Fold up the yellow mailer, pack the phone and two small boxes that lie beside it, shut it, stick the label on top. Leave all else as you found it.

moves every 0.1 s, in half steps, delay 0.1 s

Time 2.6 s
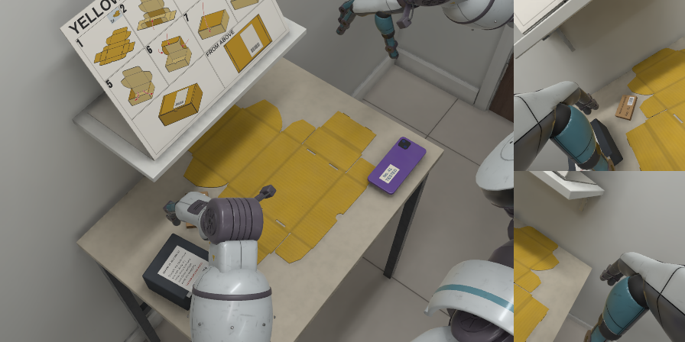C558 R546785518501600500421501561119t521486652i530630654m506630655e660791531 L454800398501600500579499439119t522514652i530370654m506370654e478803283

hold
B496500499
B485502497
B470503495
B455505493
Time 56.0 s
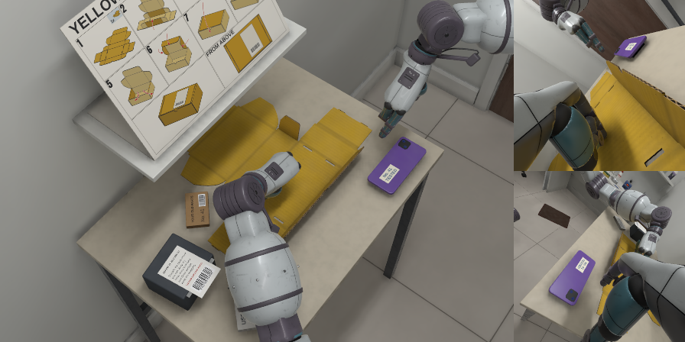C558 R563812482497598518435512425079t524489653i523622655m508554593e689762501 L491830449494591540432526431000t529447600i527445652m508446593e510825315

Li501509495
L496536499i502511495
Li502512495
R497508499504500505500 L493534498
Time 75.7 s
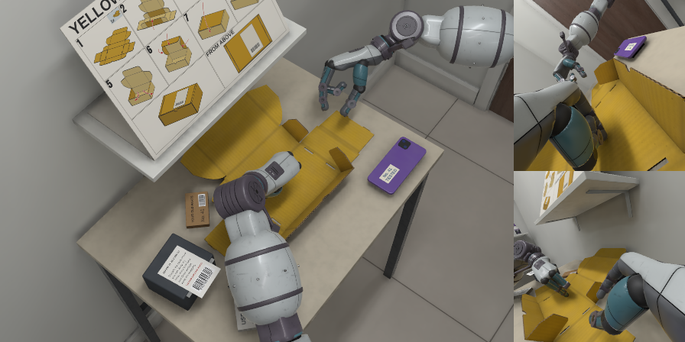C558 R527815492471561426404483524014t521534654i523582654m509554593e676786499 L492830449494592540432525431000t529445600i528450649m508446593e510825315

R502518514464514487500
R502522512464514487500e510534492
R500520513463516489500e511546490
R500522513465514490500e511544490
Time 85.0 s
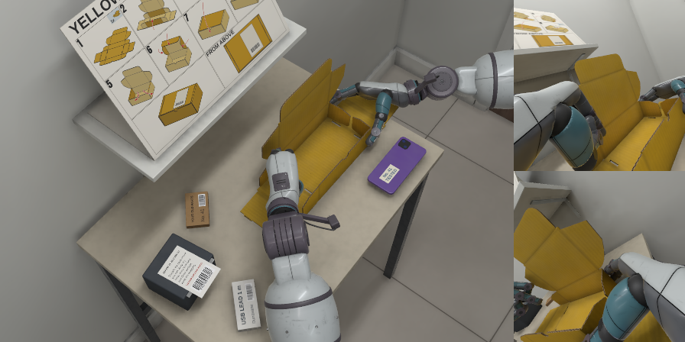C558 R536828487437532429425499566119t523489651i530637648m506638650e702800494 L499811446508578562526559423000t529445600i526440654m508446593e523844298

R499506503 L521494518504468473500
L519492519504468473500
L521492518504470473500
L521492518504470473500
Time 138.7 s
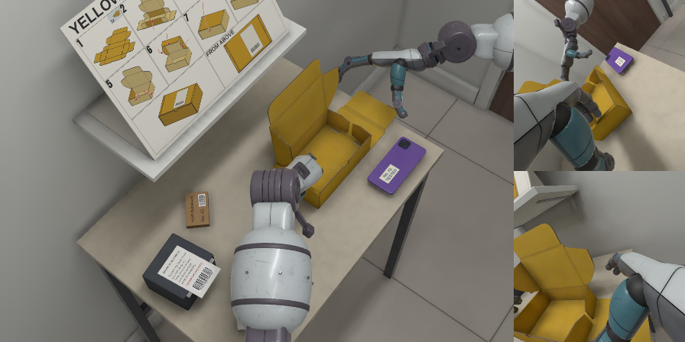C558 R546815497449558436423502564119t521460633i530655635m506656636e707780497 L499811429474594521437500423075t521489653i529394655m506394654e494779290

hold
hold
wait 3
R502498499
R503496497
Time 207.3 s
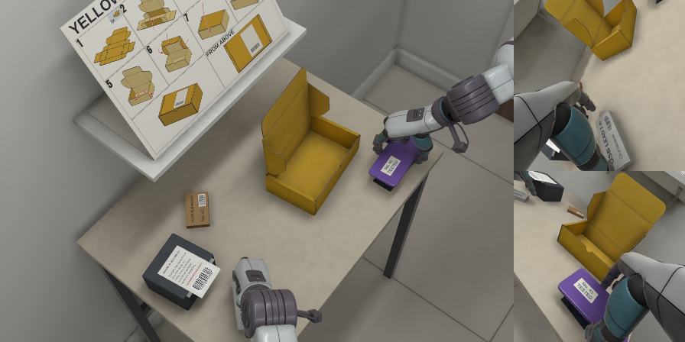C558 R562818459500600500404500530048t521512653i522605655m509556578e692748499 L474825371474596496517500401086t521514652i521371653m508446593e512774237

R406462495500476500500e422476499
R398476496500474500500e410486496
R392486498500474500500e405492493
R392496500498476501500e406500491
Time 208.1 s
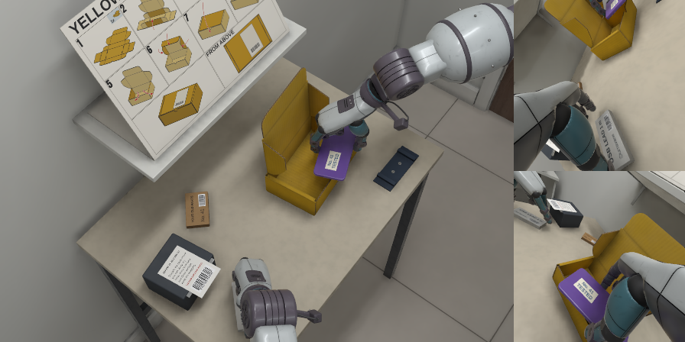C558 R523809458501600500400501497048t521512653i522605655m509556578e657744496 L474825371474596496517500401086t521514652i521371653m508446593e512773237

hold
R504498501
R502500499501500502500
hold
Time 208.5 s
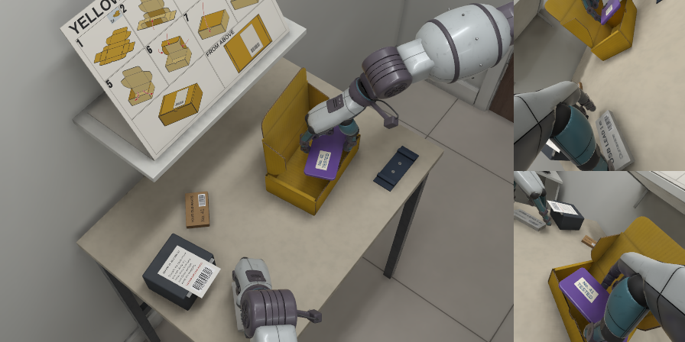C558 R520809458500600500400500495048t522512653i521605654m509556578e654744496 L474825371474596496517500401086t521514652i521371653m508446593e512773237

hold
hold
hold
hold
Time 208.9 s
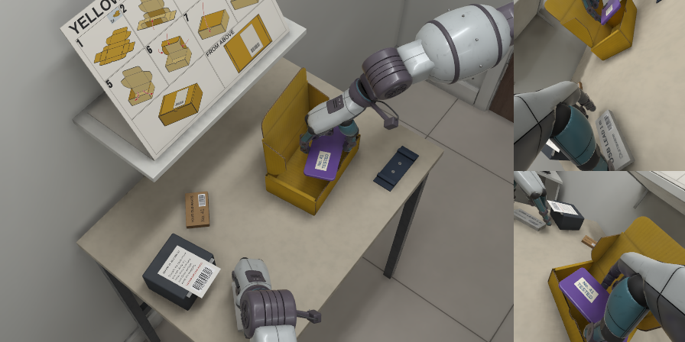C558 R520809458500600500400500495048t522512653i521605654m509556578e655744496 L474825371474596496517500401086t521514652i521371653m508446593e512774237

hold
hold
hold
Rt501520498i502480499
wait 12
Rt500519499
hold
hold
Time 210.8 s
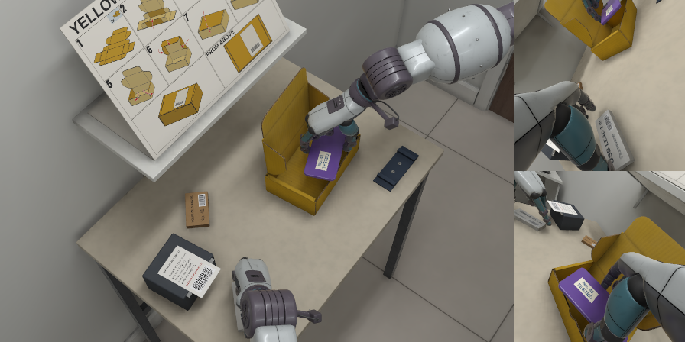C558 R520809458500600500400500495048t522512653i521605654m509556578e655744496 L474825371474596496517500401086t521514652i521371653m508446593e512774237

hold
hold
hold
hold
hold
hold
Rt502520498
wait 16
Rt503520499
hold
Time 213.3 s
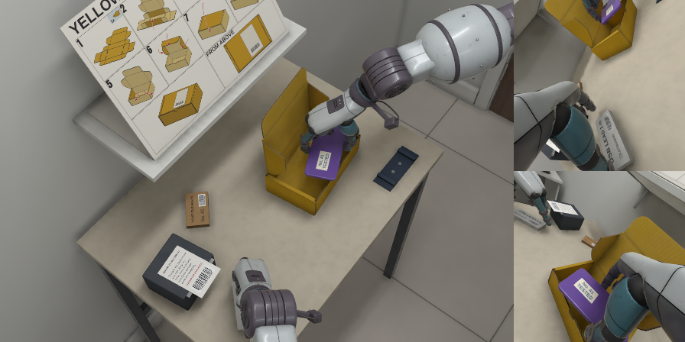C558 R520809458500600500400500495048t521512653i522605655m509556578e655744496 L474825371474596496517500401086t521514652i521371653m508446593e512774237

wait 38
Rt501520498
hold
hold
hold
hold
hold
hold
hold
hold
hold
R496502501
R478512503
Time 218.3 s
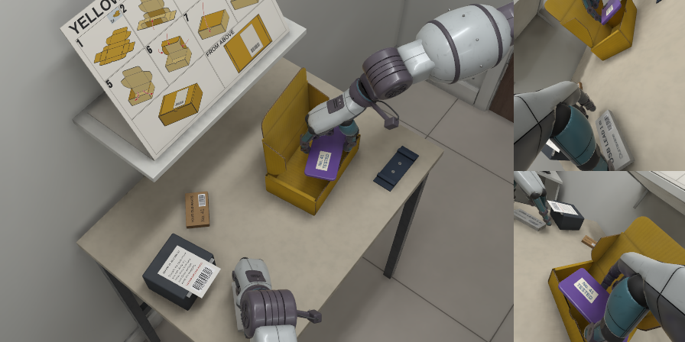C558 R520809458500600500400500495048t521512653i522605655m509556578e655744496 L474825371474596496517500401086t521514652i521371653m508446593e512774237

R461526504
R461542504
R474552504e475518496
R489558504
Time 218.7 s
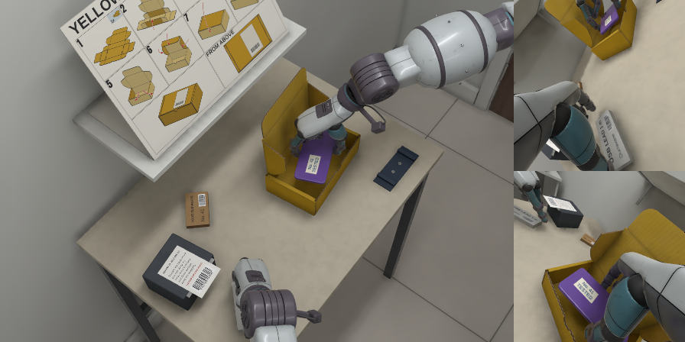C558 R513815459500600500400500495048t521512653i522605655m509556578e649747495 L474825371474596496517500401086t521514652i521371653m508446593e512774237

R495556504
R499548503
R498534501
R500522500
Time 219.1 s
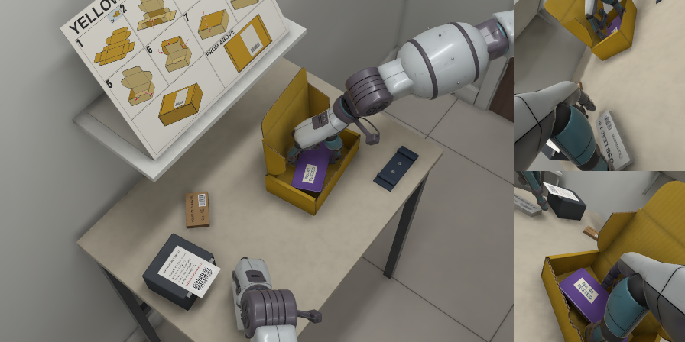C558 R512826459500600500400500495048t521512653i522605655m509556578e647752495 L474825371474596496517500401086t521514652i521371653m508446593e512773237

R499520498
R500518500e496506499
R500516500e496504499
hold
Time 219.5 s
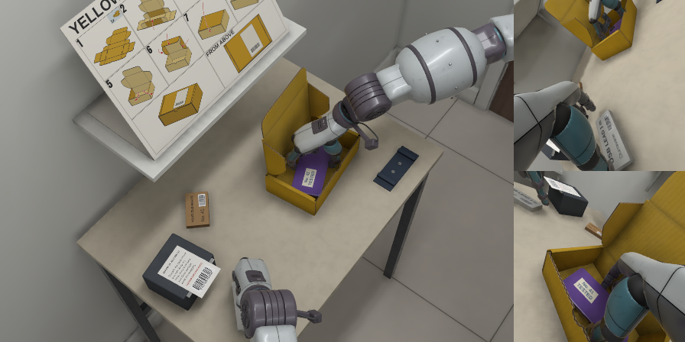C558 R512830459500600500400500495048t521512653i522605655m509556578e646755495 L474825371474596496517500401086t521514652i521371653m508446593e512773236

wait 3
L500500500
hold
R500504500t501518498i501482499
Rt501508500i501492500
Rt500499500i500501500
hold
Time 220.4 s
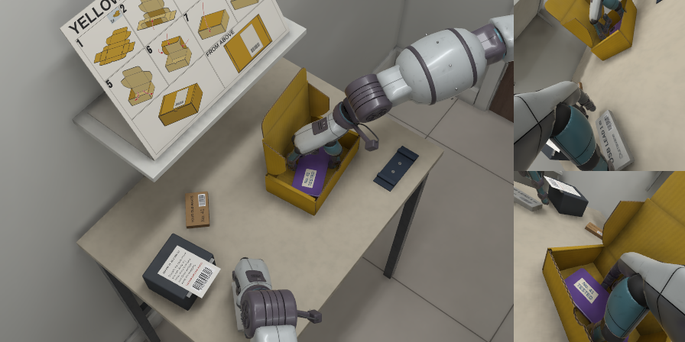C558 R512831459499600500400499495048t521512653i521605654m509556578e646755495 L474825371474596496517500401086t521514652i521371653m508446593e512774237

R500502500i500501500
Rt500499500i500501500
Rt500498500i500502500
Rt500497500i500504500
hold
Ri500504500
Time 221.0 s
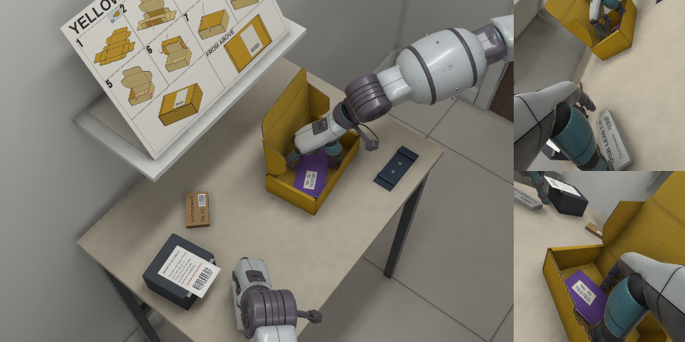C558 R512831459499600500400499495053t521509653i521608654m509556578e646755495 L474825371474596496517500401086t521514652i521371653m508446593e512774237

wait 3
Ri501501500
hold
hold
R500494500m500499515
R500482500t500504500i500496500m500499514
R500462500t500508500i500491500m500500508
R501444497t500511500i500488500m500500496e506468498
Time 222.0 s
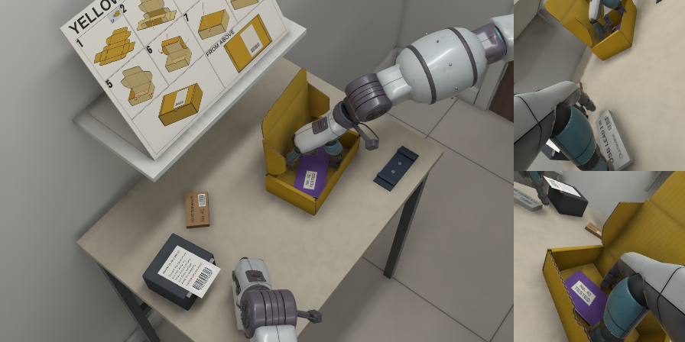C558 R512830459500600500400500495054t521508653i522610655m509554589e646754495 L474825371474596496517500401086t521514652i521371653m508446593e512774237

R503428497t500497500i499502500m500500502e508458497
R504418499
R504442499
R500472500i500502500
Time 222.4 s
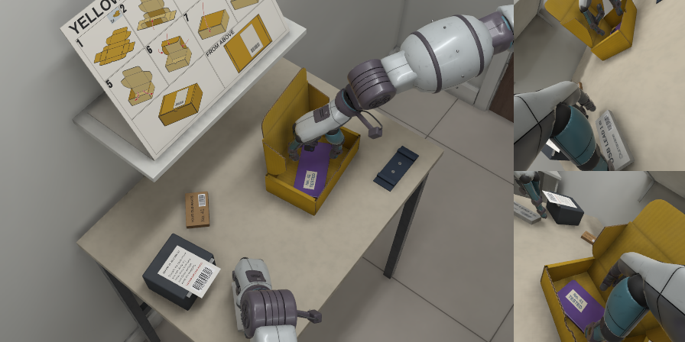C558 R513817459500600500400500495049t521511654i521606655m509554591e648748495 L474825371474597496517500401086t521514652i521371653m508446593e512774237

hold
hold
hold
hold
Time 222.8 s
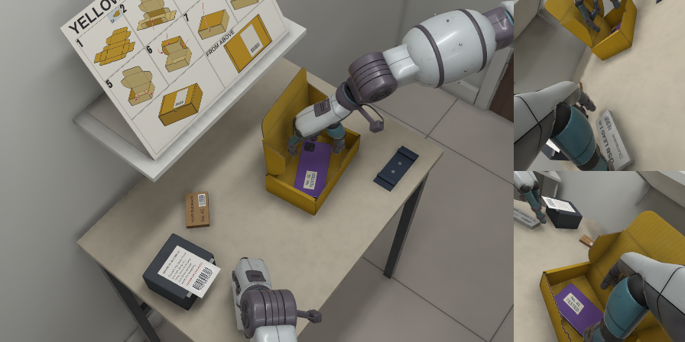C558 R513813459500600500400500495053t521508653i521608655m509554593e648746495 L474825371474596496517500401086t521514652i521371653m508446593e512774237

hold
hold
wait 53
R542482507t500497500i500503500
R583466517t500493500i500506500e586482518
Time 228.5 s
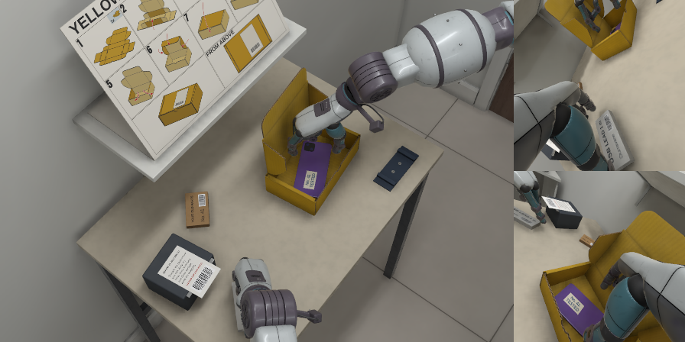C558 R513813459500600500400500495053t521508653i521608655m509554593e648746495 L474825371474596496517500401086t521514652i521371653m508446593e512774237

R606464539t500490500i500509500e611490522
R603480557t500489500i500510500e609502519 L504496501500500500500
R594496568496500501500t500489499i500508500e608516515
R586500569493498504500t500490499i500510499e607524511
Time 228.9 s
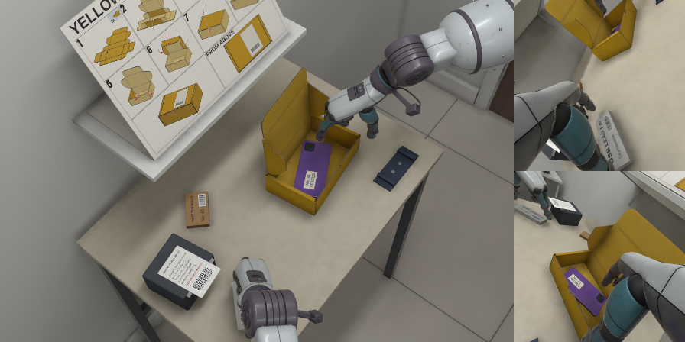C558 R533807467499600500400499495070t521497653i521619655m509554593e667745498 L474824371474597496517500401086t521514652i521371653m508446593e512773236

R573506562485496511500t500491498i500509498e610538508
R561504556478494522500
R555510551473494526500i501503499
R550512549471494528500
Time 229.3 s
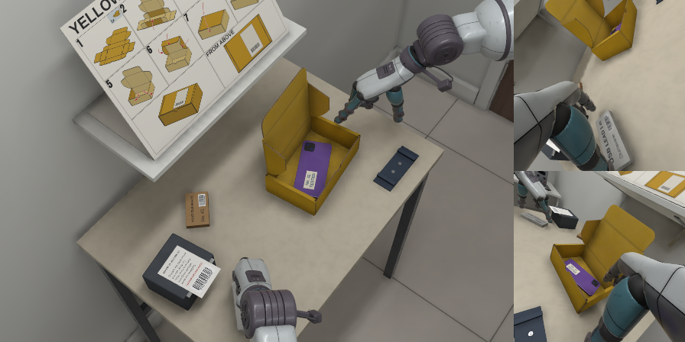C558 R547808479488599489401487493085t521487652i521630653m509554593e689752500 L474825371474597496517500401086t521514652i521371653m508446593e512773236

R538512546470498525500
R523512543468502519500
R501510534467512509500
R483512527465518501500
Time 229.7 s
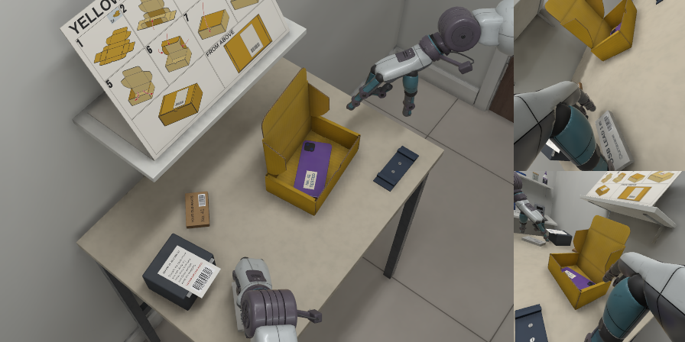C558 R553810487473592470404471497086t521486651i522630653m509554593e704763499 L474825371474597496517500401086t521514652i521371653m508446593e512773236

R473510520465522497500e484506503
R473512520465522495500
R475510519466524494500
R477512520466524494500
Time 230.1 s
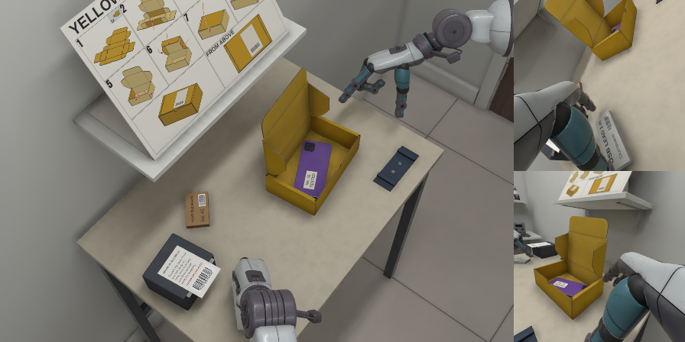C558 R548811490470583453405475518086t521486651i522630653m509554593e702766499 L474825371474597496517500401086t521514652i521371653m508446593e512774237

R475510521466522494500
R475512519466522494500
R475512519467522496500
R477512518467524496500
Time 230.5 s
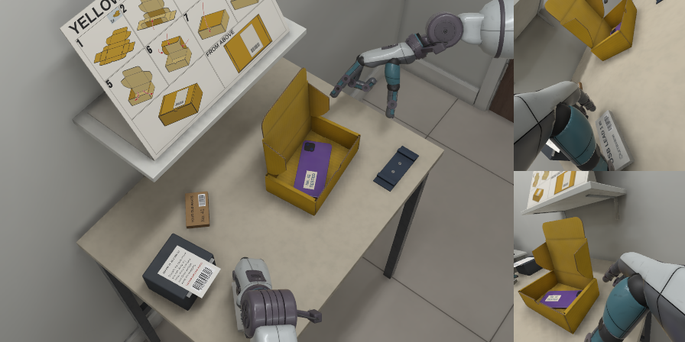C558 R543813494465571440408486537086t521486651i522630653m509554593e699769500 L474825371474597496517500401086t521514652i521371653m508446593e512773237

R477510518466524494500e482504502
R477510518469522495500e482500502
R485508511480514496500
hold
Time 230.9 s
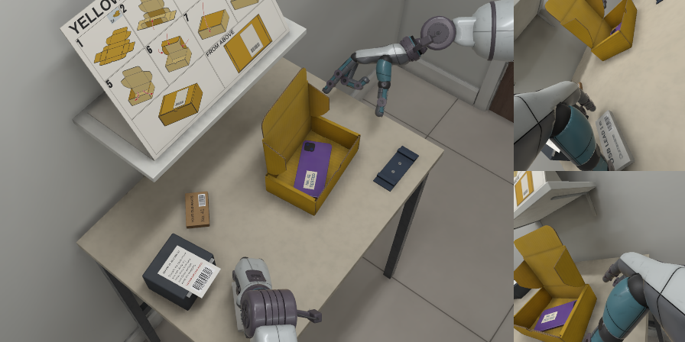C558 R538815497457558431415499552086t521486651i522630653m509554593e695770500 L474825371474597496517500401086t521514652i521371653m508446593e512773237

hold
hold
hold
hold
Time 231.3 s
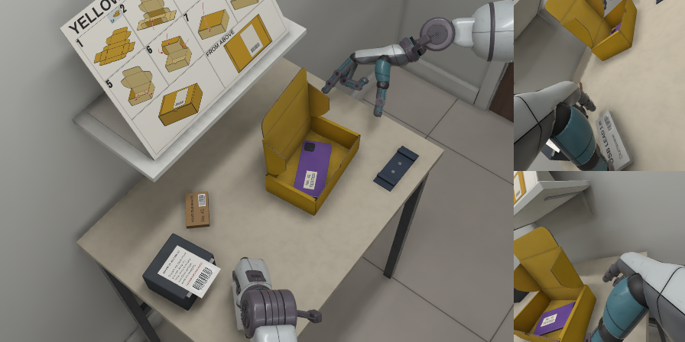C558 R538815497456557431415500553086t521486651i522630653m509554593e695770500 L474825371474597496517500401086t521514652i521371653m508446593e512773237

hold
Ri500501499
Rt501493497i501509496m499504511
Rt498483491i504516491m497530538
Rt502474483i507526482m497575545
Rt499477483i507522482m498590528
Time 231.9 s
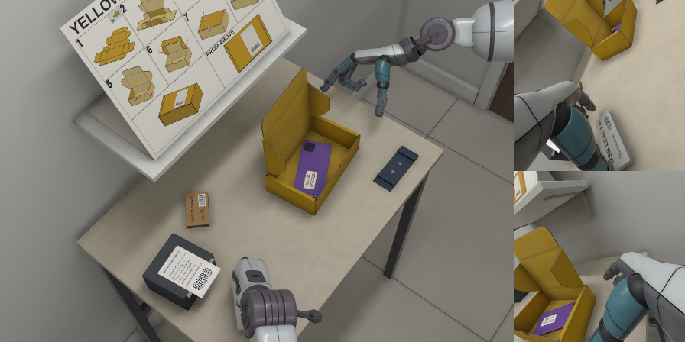C558 R538815497456557431415500553099t521479649i523637649m508559608e695770500 L474825371474597496517500401086t521514652i521371653m508446593e512773237

Rt500485487m500571504
Rm501535493
Rt501497496m500518493
Ri500501499
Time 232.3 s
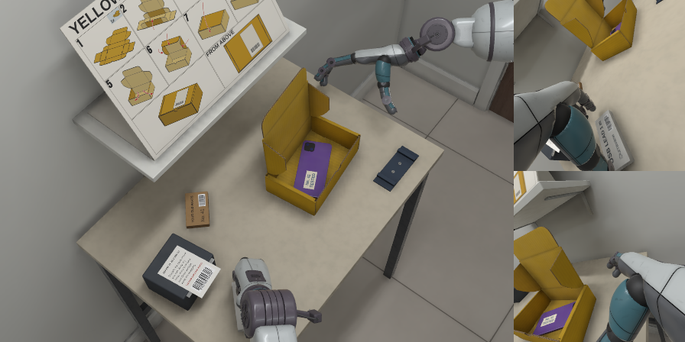C558 R538815497456557431415500553119t521456631i530659631m506650636e695770500 L474825371474597496517500401086t521514652i521371653m508446593e512773237

Rm500506497
hold
Ri500499500
R492506488t500504503i500496504m500496504
R480518471t500507507i500493507m500493507
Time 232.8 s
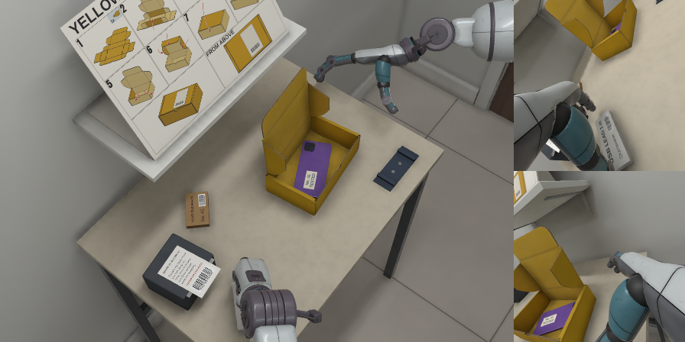C558 R538815497456557431415500553119t521455630i530660630m506660632e695770500 L474825371474597496517500401086t521514652i521371653m508446593e512773237

R472528454t500511510i500490510m500490510
R469530451t500511509i500489510m500489510
R473526456t500505504i500494504m500494504e473498502
R477524463i500495503m500495503e475498502
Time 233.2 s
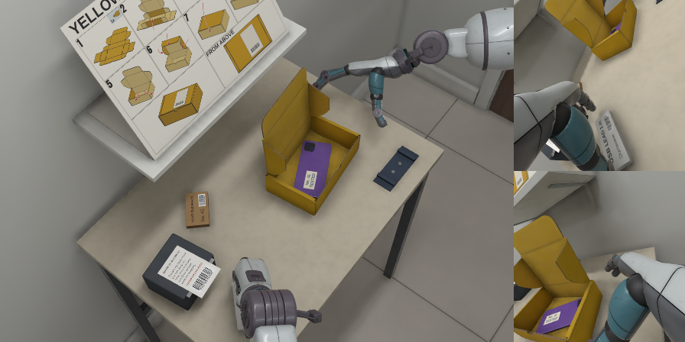C558 R533819490456557431415500553119t521465639i530650640m506650642e691771500 L474825371474597496517500401086t521514652i521371653m508446593e512773237

R481522468i500498502e477500501
R481522468t500501500i500498502e477496501
R481524468t500502501
R479522469t500502501
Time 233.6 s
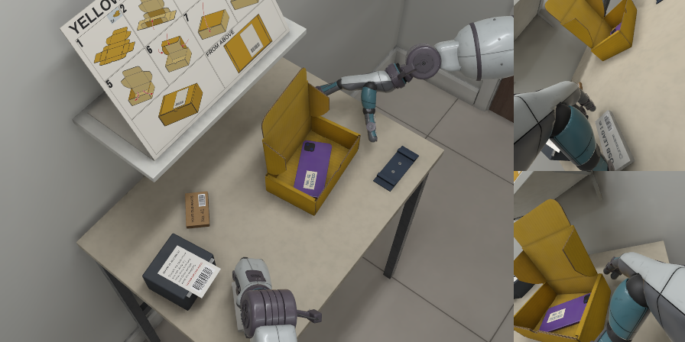C558 R529824483456557431415500553119t522467641i530645644m506646644e686770501 L474825371474597496517500401086t521514652i521371653m508446593e512773237

R486518477t500499500i500499501
Rt500504502i500496502m500497501
Rt500501500i500499500m500501500
Rt500505502i500497501m500499500
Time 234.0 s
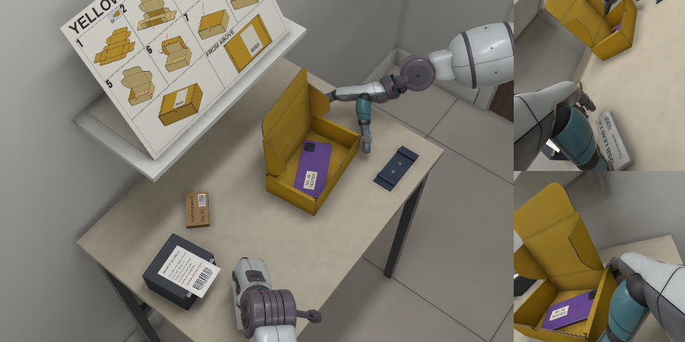C558 R526827479456557431415500553119t521469642i530644645m506645645e683770501 L474825371474597496517500401086t521514652i521371653m508446593e512774237

R499500498t500500499i500502499m500501500
Ri500502499
Rt500499499i500503499
Rt500500501i500501500
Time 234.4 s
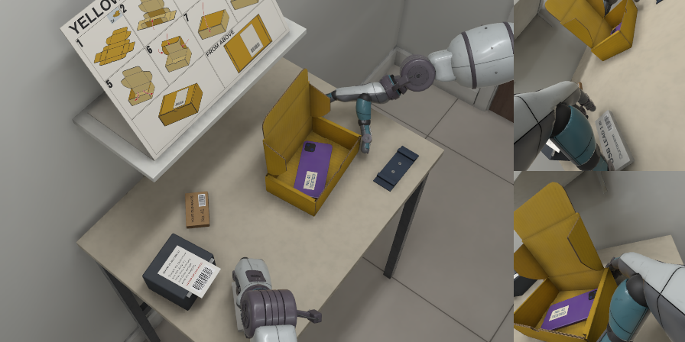C558 R526827478456557431415500553119t522472642i530644644m506645645e683770501 L474825371474597496517500401086t521514652i521371653m508446593e512774237

Rt500504503i500496503m500496503
Rt500504503i500494504
Rt500504503i500498501m500495504
Rm500495503
Rt500498499m500495503
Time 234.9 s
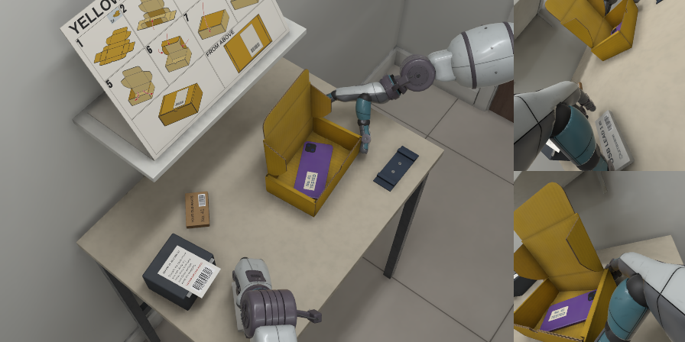C558 R526827478456557431415500553119t521475645i530642647m506641648e683770501 L474825371474597496517500401086t521514652i521371653m508446593e512774237

Rt500497498m500495503
Rm500495503
Rm500495503
Rm500495503
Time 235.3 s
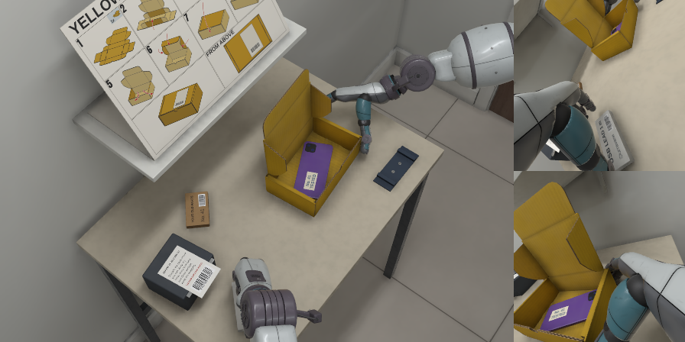C558 R526827478456557431415500553119t521473644i530643645m506635652e683770501 L474825371474597496517500401086t521514652i521371653m508446593e512774237

Rt500501501i500499501m500499500
Rt500506503i500495502m500498500
R500500500t500512504i500492503m500497499
Rt500513504i500492503m500496500
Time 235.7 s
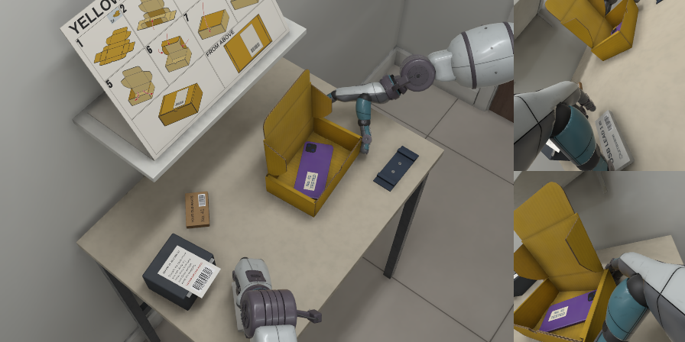C558 R526827478456557431415500553119t521474645i530641646m506633653e683770501 L474825371474597496517500401086t521514652i521371653m508446593e512774237

Ri500492503m500493501
Rt500509503m500492502
hold
Rt500507502m500491502
